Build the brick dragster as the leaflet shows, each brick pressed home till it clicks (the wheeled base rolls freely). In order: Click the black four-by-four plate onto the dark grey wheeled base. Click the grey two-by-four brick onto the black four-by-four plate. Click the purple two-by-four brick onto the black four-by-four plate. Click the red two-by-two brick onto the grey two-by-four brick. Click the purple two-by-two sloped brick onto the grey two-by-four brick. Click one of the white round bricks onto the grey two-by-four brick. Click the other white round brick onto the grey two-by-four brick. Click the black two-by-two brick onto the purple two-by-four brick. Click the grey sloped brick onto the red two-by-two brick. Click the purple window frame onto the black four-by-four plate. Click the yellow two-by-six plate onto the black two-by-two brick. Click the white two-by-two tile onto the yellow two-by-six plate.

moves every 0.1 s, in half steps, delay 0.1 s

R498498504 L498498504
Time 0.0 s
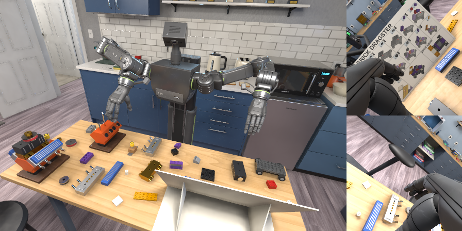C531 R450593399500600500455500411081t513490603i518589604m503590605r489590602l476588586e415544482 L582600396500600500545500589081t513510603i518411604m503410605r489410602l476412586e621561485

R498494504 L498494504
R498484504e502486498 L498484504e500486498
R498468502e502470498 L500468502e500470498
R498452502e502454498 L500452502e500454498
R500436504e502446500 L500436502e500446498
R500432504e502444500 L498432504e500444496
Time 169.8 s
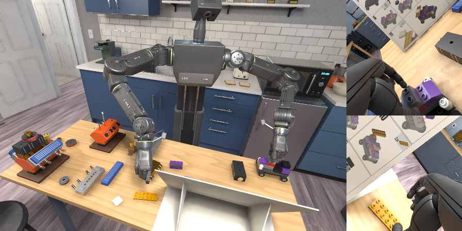C531 R479646360500600501504501400029t513511591i513567591m506537562r491534555l482533550e440563434 L620642395500600499528501596030t513490604i512433605m505463556r491465549l481466545e660573480

R488574477t500499499i500502500r500500501 L482456501500504500500t500499500i500499500m500500505l501502503
R493552488m500500501r500500501l500500501 L460454501500510500500m500501504l501501502
R496532496498506500500 L426458498500522500500r500500502
L395466496500532500500m500500501
L371476492500542500500l500500501
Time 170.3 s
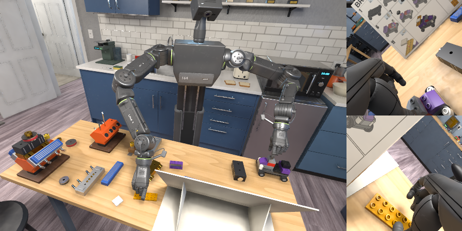C531 R477658356500600501493501400028t513511590i513567591m505537562r492534556l482533550e446572432 L614634394500600499534501594030t513490604i512432605m505464562r491466554l482468549e659573478

L359484491500546500500e457570433
L353488491500550500500
L349490491500550500500l500499501
R498498502 L349490491500550500500
L351492491500550500500
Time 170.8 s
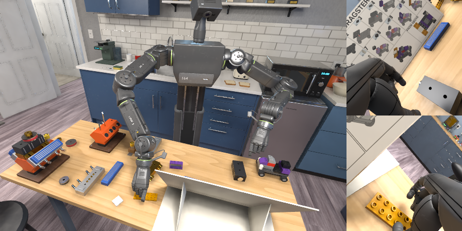C531 R477659355500600500493500400028t513511590i513567591m505537562r492534556l482533550e446572432 L587632392500600500561500579031t513490604i512432605m505463562r491466555l482467550e650587465

L361492493500546500500
L375492493500542500500
L397494496498534500500
L422494498498526502500
L450496500498516502500
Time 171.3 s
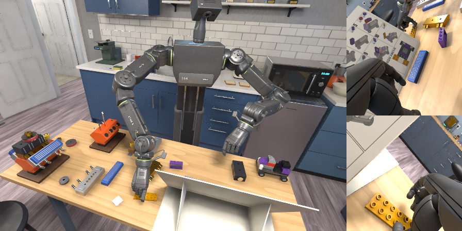C531 R477659355500600500493500400028t513511590i513567591m505537562r492534556l482533550e446572432 L562631390500600500581500559031t513490604i512432605m505463562r491466555l482467550e636594451

hold
hold
hold
hold
hold
hold
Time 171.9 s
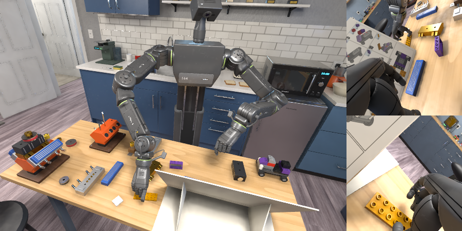C531 R477659355500600500493500400028t513511590i513567591m505537562r492534556l482533550e446572432 L558630390499600500584501554031t513490604i512432605m505463562r491466555l482467550e634595450

hold
R498498502 L502500504
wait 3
R498510506 L500500502
R499520508
R499532508
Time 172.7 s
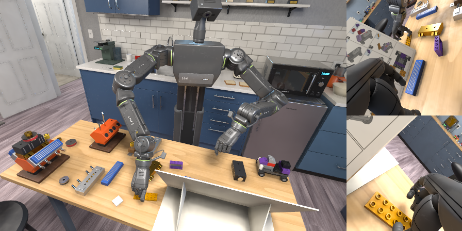C531 R476660356500600500493500400028t513511590i513567591m505537562r492534556l482533550e446573432 L558631390499600500584501554031t513490604i512432605m505463562r491466555l482467550e635595450

R501534508
R500530506498500502500e518518497
R500522504
L500498502
hold
